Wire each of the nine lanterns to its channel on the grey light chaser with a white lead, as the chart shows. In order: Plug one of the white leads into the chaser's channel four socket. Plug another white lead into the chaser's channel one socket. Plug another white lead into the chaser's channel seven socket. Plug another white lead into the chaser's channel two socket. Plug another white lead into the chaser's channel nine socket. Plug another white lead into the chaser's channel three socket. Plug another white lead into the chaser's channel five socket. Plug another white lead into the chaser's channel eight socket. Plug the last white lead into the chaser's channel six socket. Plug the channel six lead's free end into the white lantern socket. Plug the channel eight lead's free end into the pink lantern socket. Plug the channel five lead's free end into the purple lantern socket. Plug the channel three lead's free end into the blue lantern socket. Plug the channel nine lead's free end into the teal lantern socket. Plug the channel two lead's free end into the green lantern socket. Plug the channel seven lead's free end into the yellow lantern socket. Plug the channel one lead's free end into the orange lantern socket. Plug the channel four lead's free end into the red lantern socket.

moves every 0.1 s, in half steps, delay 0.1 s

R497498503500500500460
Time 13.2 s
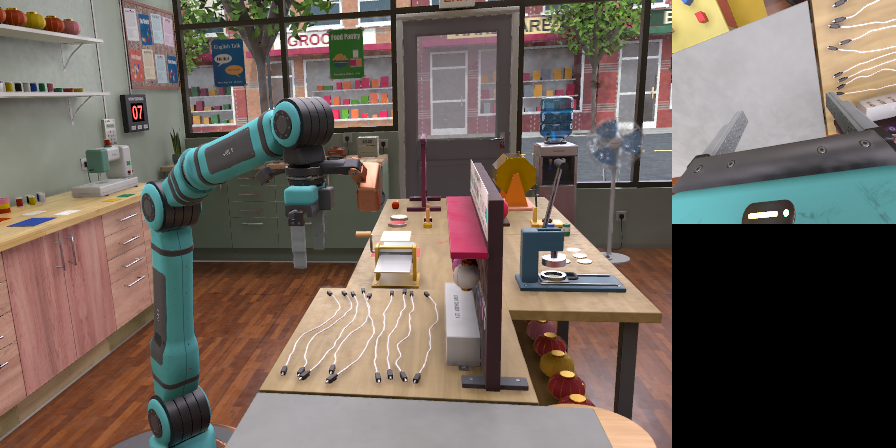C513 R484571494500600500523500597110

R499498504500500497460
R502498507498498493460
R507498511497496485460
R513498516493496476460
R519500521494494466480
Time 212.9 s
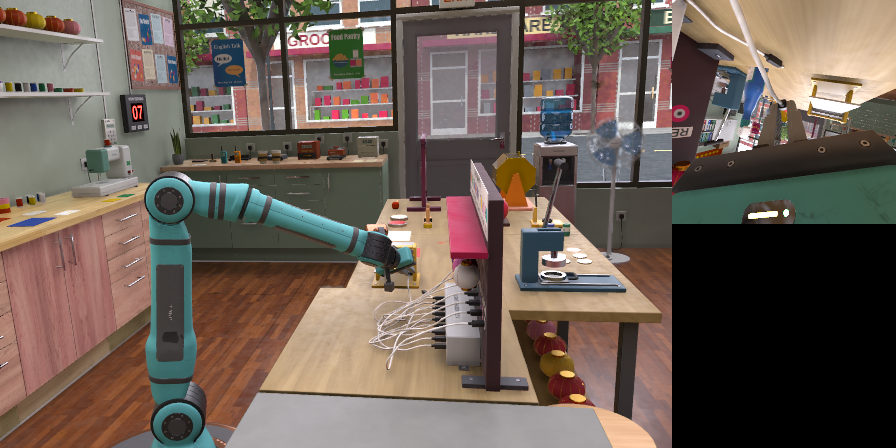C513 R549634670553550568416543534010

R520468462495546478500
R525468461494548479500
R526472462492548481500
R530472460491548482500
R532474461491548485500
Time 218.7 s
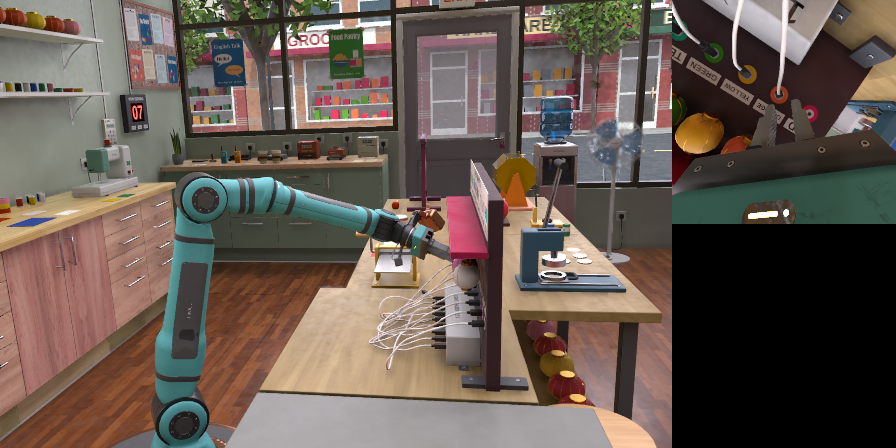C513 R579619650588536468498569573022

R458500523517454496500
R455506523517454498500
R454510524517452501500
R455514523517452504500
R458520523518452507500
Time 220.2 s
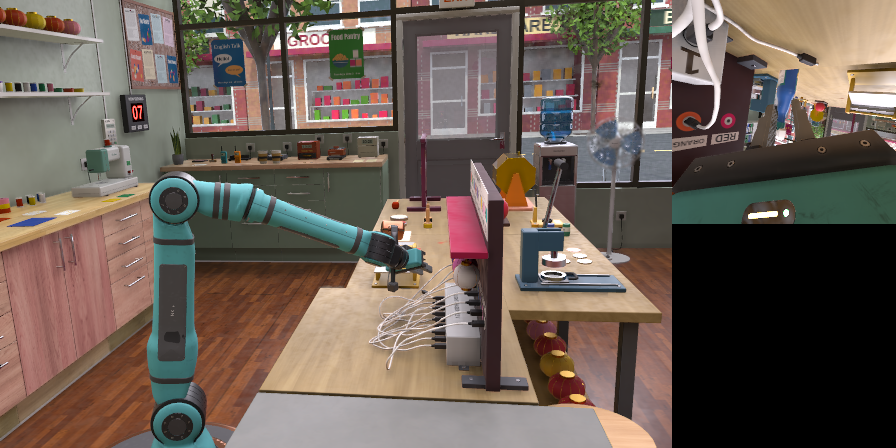C513 R560634665563549561422532554022

R493534521509460530500
R496532520507460529500
R499530523507462529500
R501526521504464529500
R501522521502468525500
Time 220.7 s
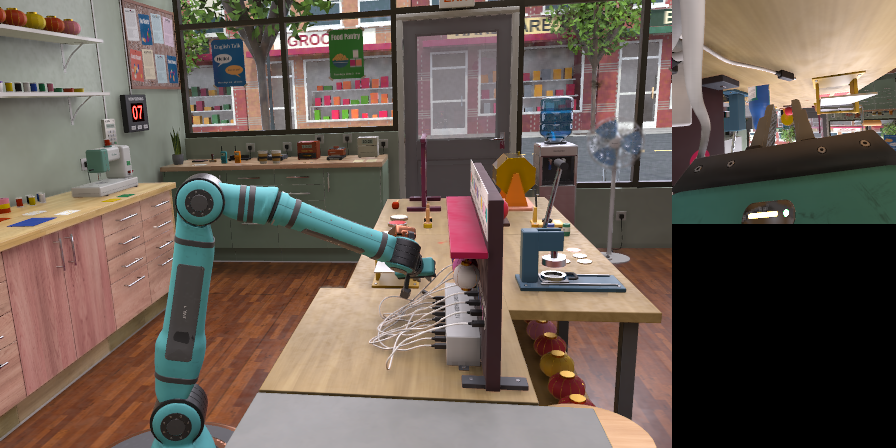C513 R560641670533555577406512532022

R502518523501474521500
R503512521501482514500
R502508520
R501502514502494504500
hold
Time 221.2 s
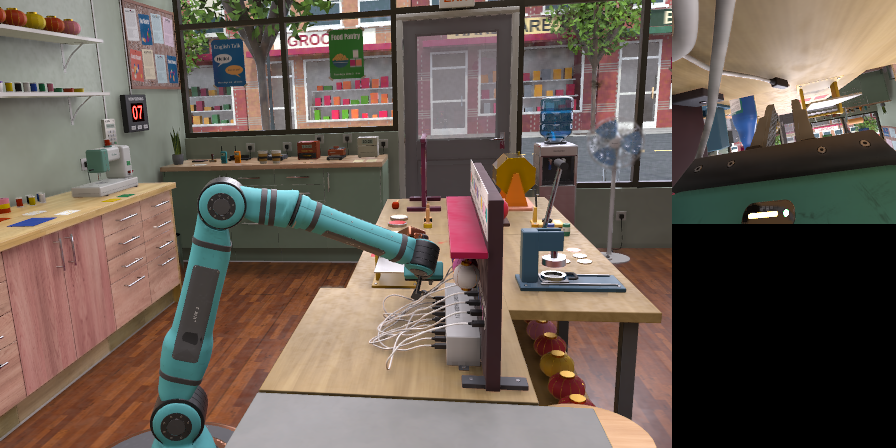C513 R560645674515557581402500518022

R500500503
hold
hold
hold
R498504499500500500510
R498512499500502500500
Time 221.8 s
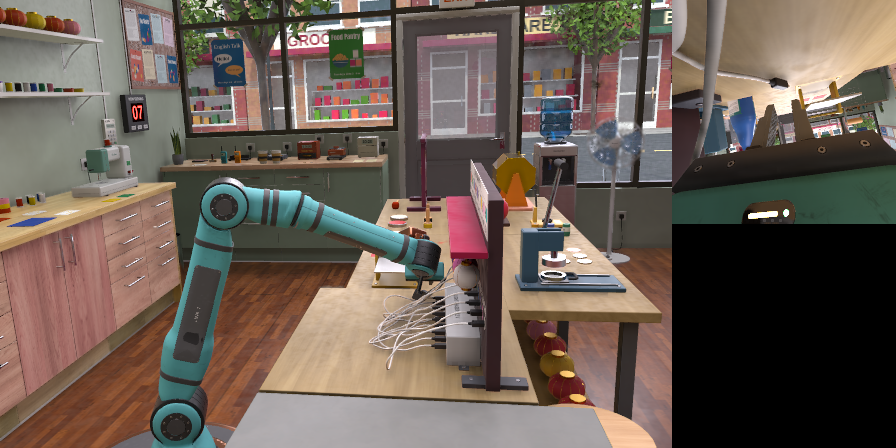C513 R561645675513557581401500517022

R498524499
R498530499500504500500
R498532499
R498524499
R498514499
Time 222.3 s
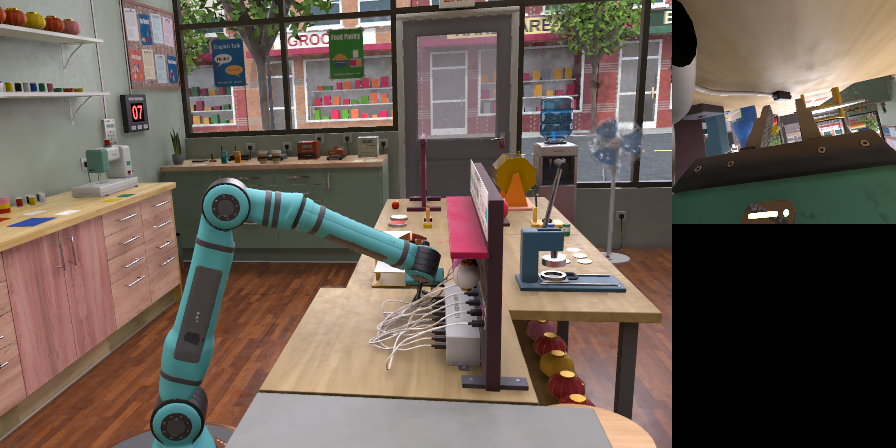C513 R561650675515557581402499518032

hold
hold
hold
hold
R497498497501500498468
hold
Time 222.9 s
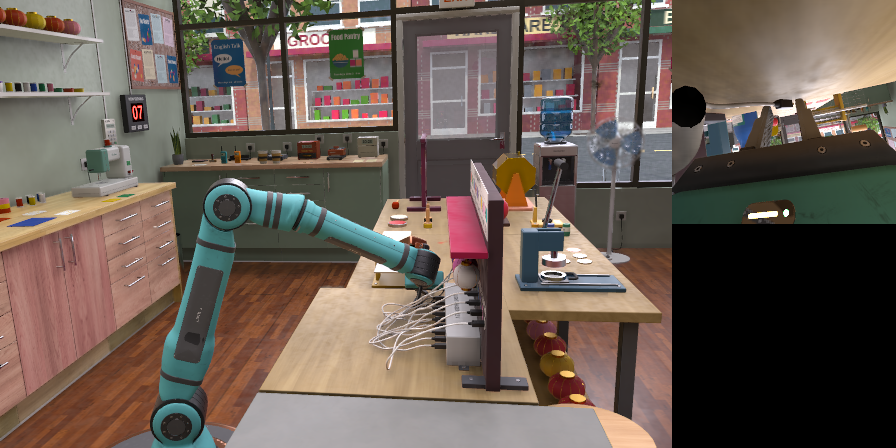C513 R561652675515558580402500519032

hold
hold
hold
hold
R498494499500502500500
R498490499
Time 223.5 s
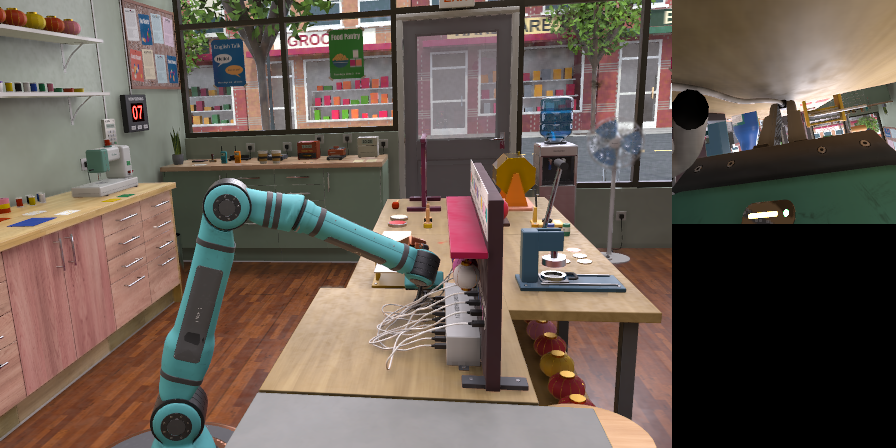C513 R561652675515557580402500518010

R498482499501506496500
R498474499500510490500
R498468499500518484500
R498462499501526480500
R497458497501534477500
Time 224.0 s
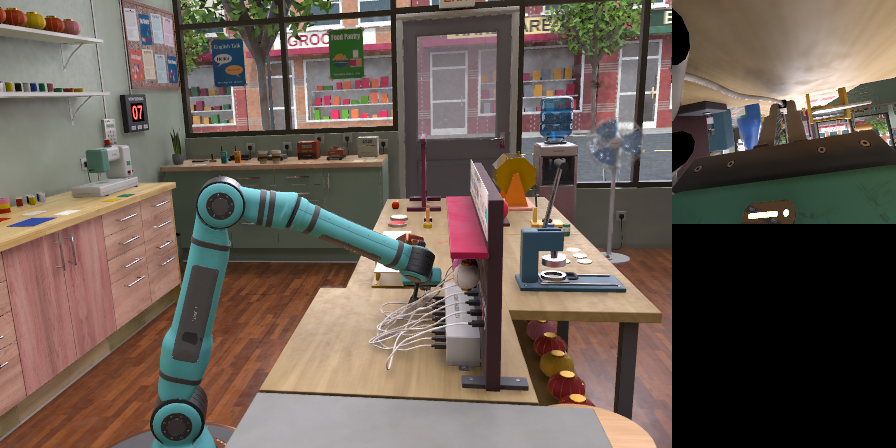C513 R561649674523556579403505525010

R497456495499540473500
R498454493497544472500
R498452490496544473500
R499448489498546475500
R499446486496546476500
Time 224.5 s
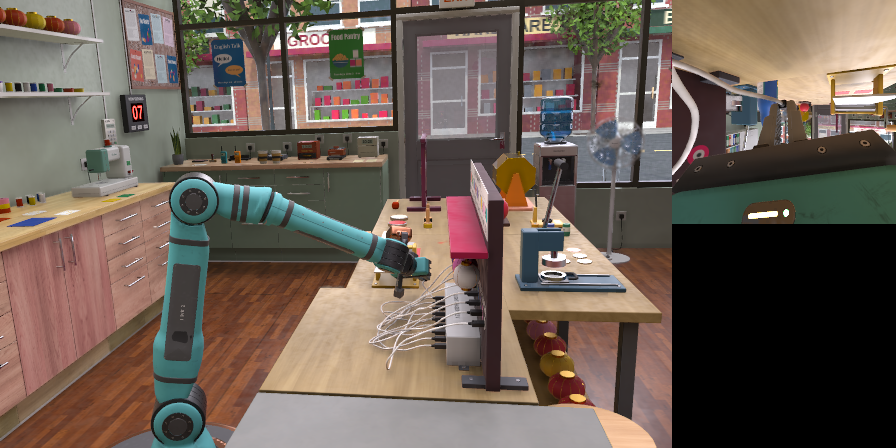C513 R561640674553550568416522550010

R501446483495548478500
R505446481494548479500
R509448479494548482500
R516450477494550482500
R522454477493550486500
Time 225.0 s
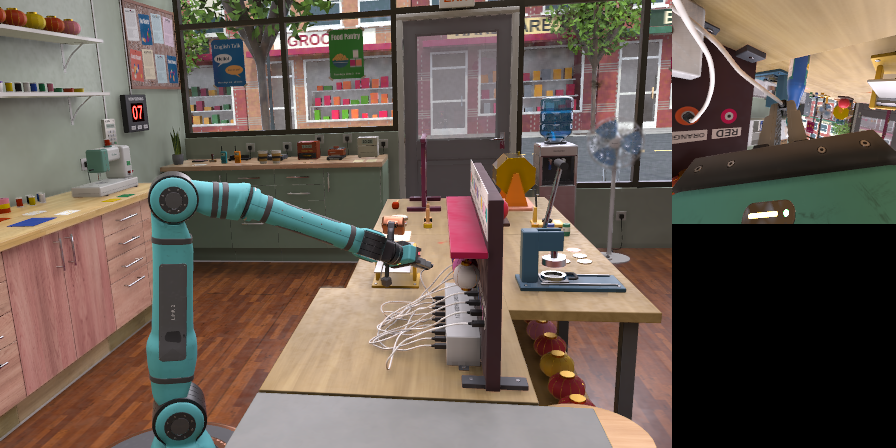C513 R563630671579543544441534573010

R527460476493550489500
R535464477492552494500
R539470478491552498500
R542476477492552501500
R543480479492552504500
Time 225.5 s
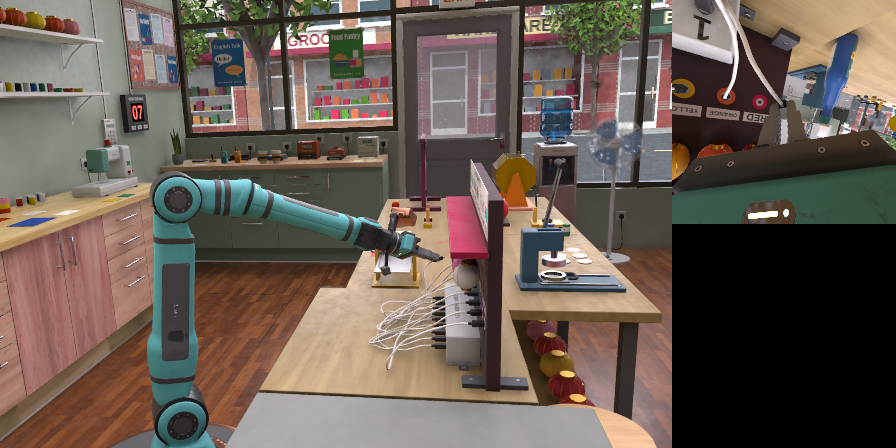C513 R570623666591540511471541587010

R545486483491550505500
R543490486492550506500
R540492489492548509500
R536494488494548511500
R533494488494542511500
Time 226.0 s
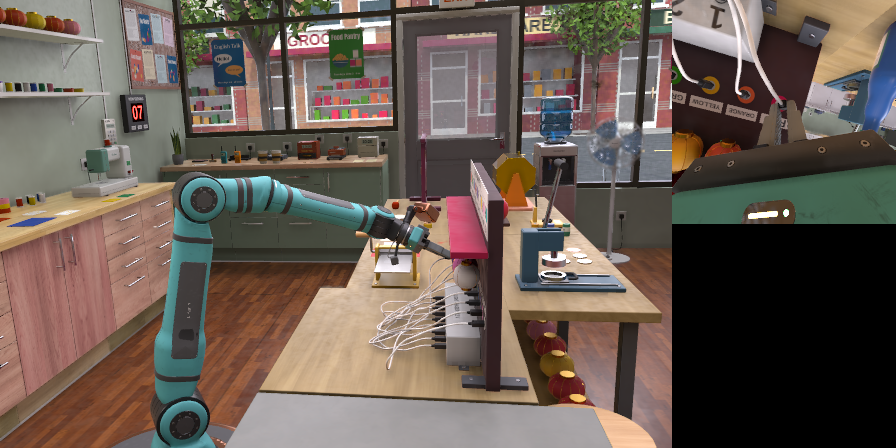C513 R579622663587544478500545589010

R530496491495534509500
R525496492496524507500
R518496494
R511496496
hold
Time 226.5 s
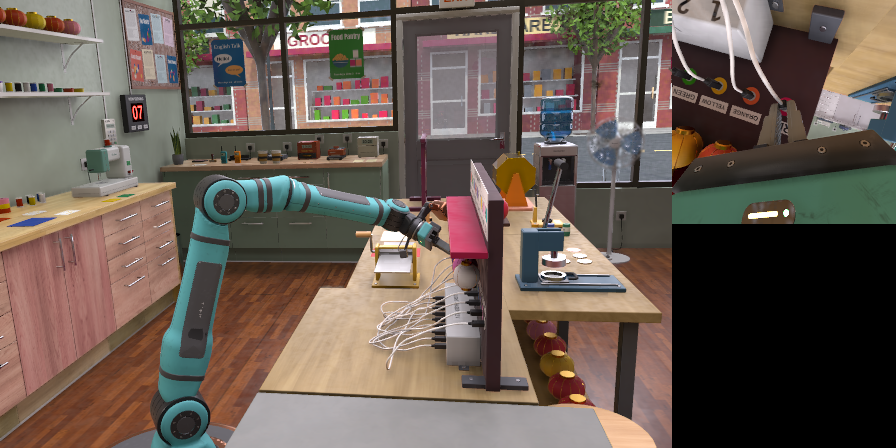C513 R585621662578548460515548586010

hold
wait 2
R501498496
R505498497
R512498495
R519498495
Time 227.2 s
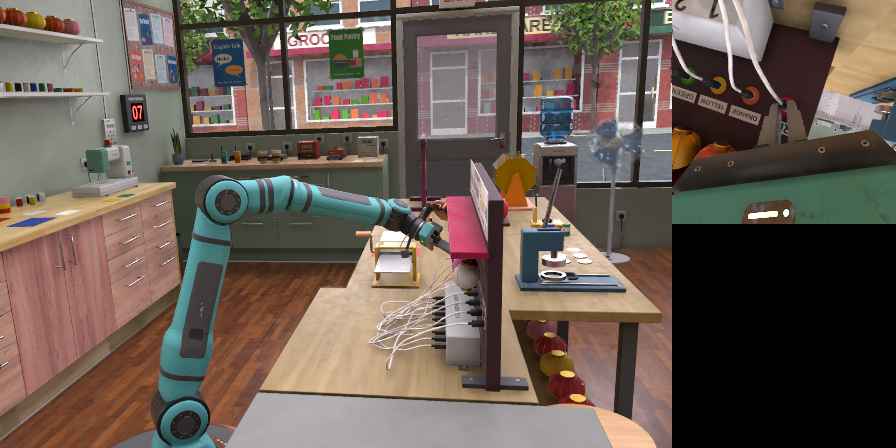C513 R585622661578548460515548586010

R525498492
R528498492
R528498494
R526498493
R525498495
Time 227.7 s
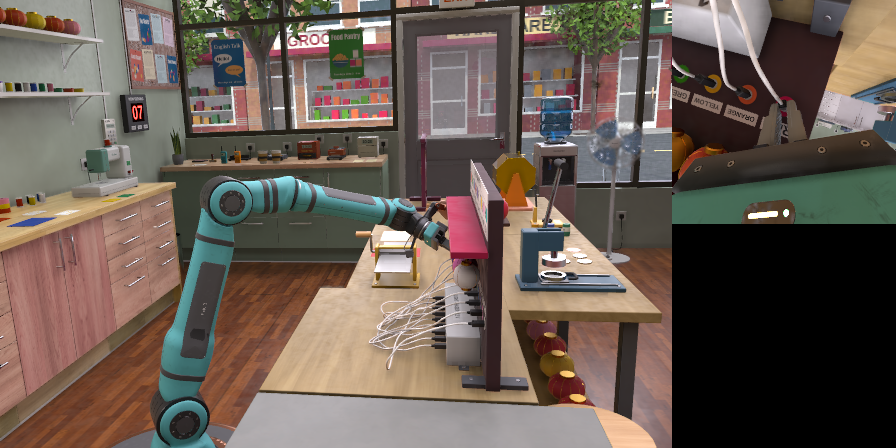C513 R589622661577549459515548586010

hold
hold
hold
R510498498
R498498499
R496498499
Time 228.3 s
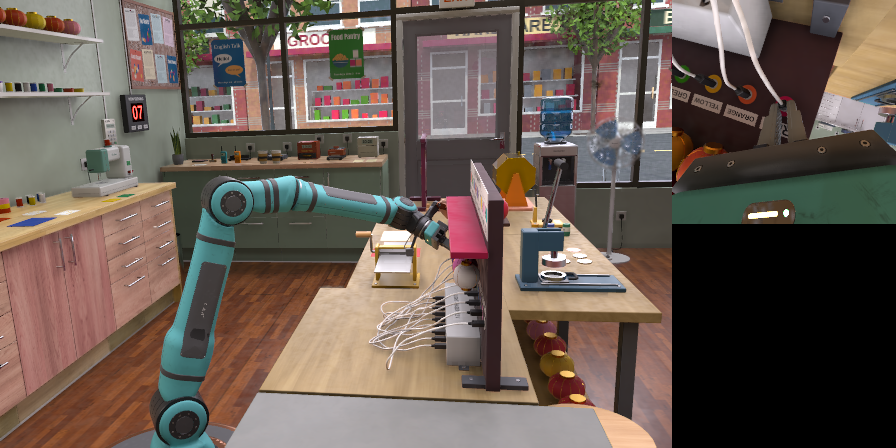C513 R589621661576550459515548586010

hold
hold
R498498496
hold
hold
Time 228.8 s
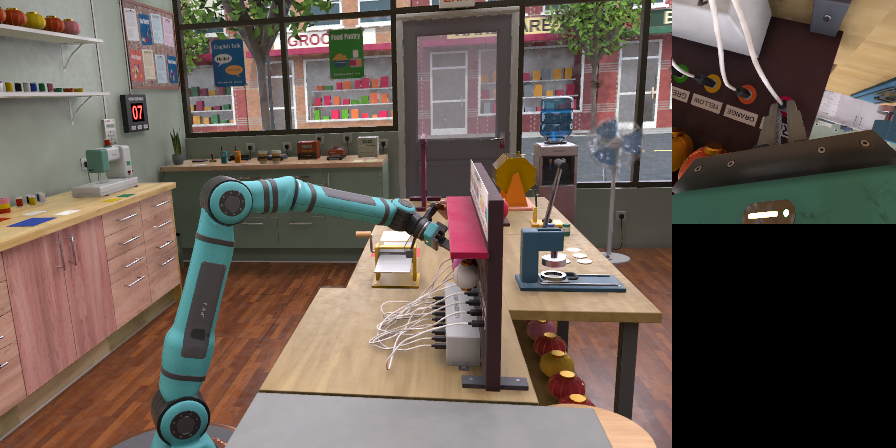C513 R589622661578548460515548586010

R500498497500500500512
hold
hold
R496496499
R494494501
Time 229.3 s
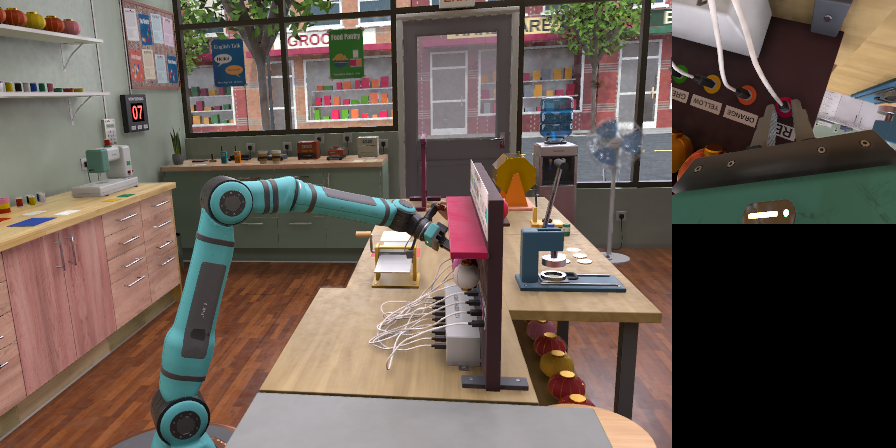C513 R589622661578548460515548586022

R492494501
R485490506
R474486510501498498500
R456478516501494498500
R438474522501492498500
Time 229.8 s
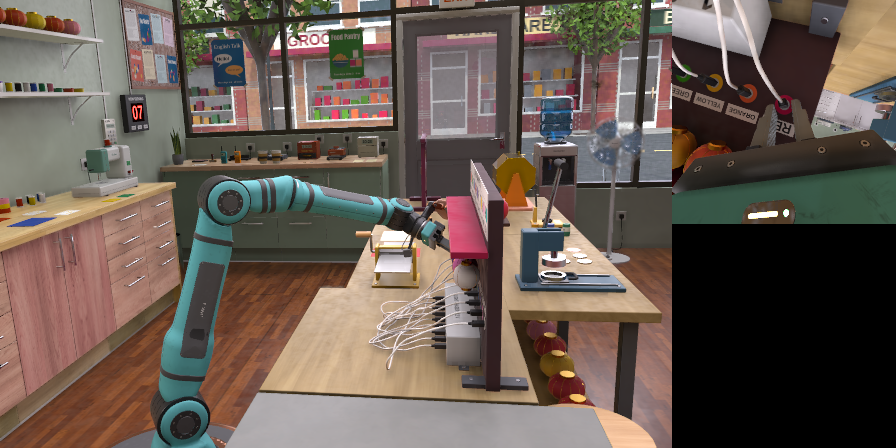C513 R586621662578548460514548586022

R422468526501490498500
R408466530501490498500
R397462527501490498500
R390458521503490497500
R386452513504490495500
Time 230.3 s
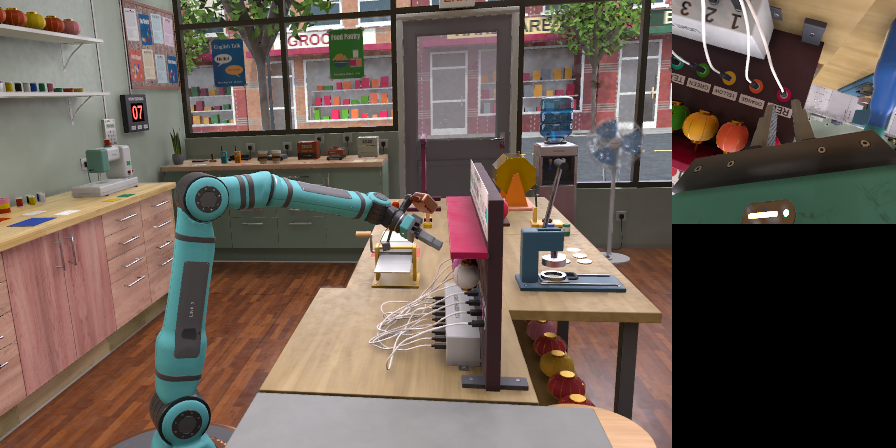C513 R570615667582547466509548587022

R382448502504490495500
R380444495505490494500
R377440489505490494500
R375438488506490492500
R376436486506490492500
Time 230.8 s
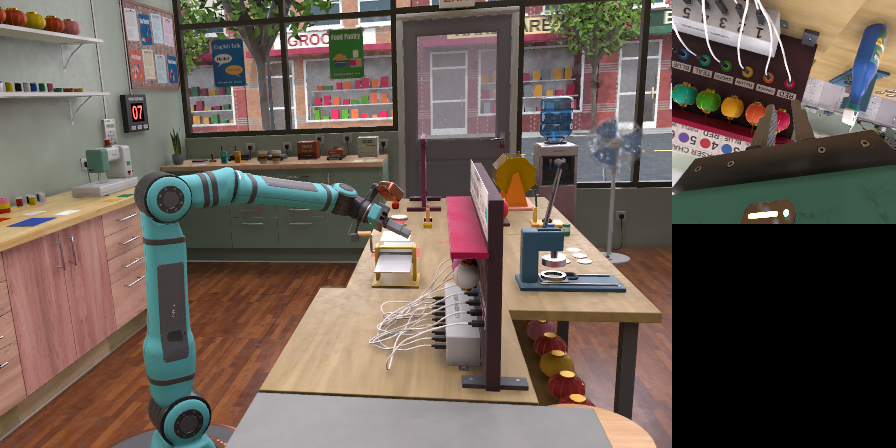C513 R546604668586544473505545589022

R382442486506490492500
R394446488506490492500
R412456490505490494500
R437468492504492495500
R460480495503496497500
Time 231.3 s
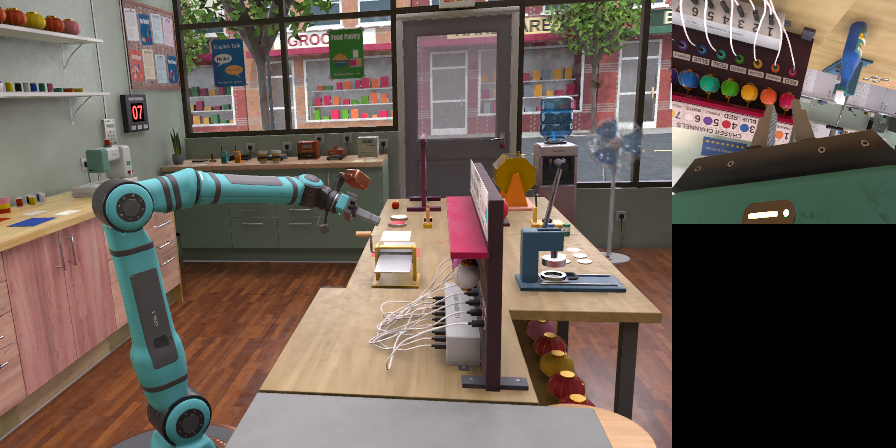C513 R525594666590540481501541591022

R478490498
hold
hold
hold
hold
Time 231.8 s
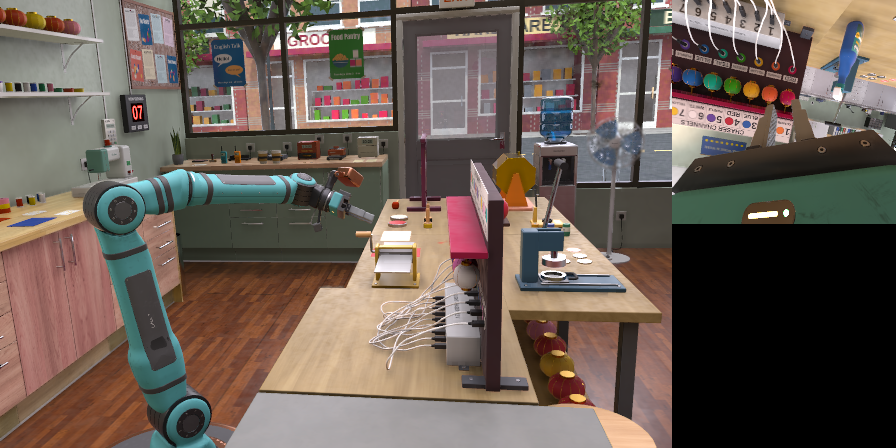C513 R521592665590539482500540591022

hold
hold
hold
hold
hold
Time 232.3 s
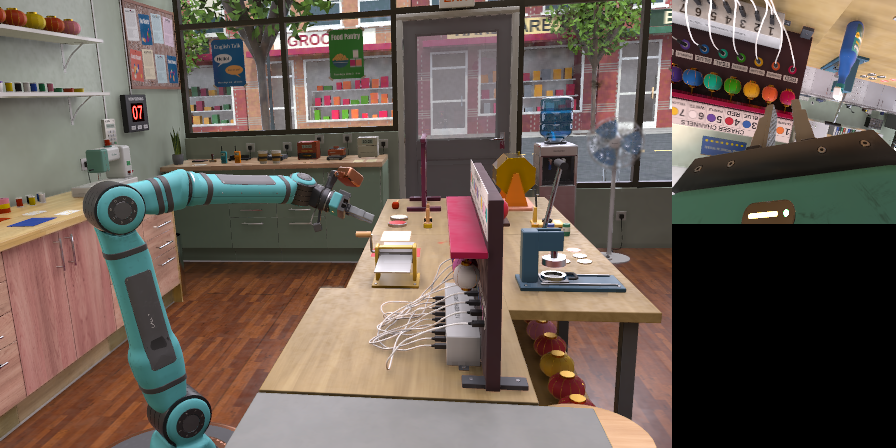C513 R521592665590539482500540592022

done
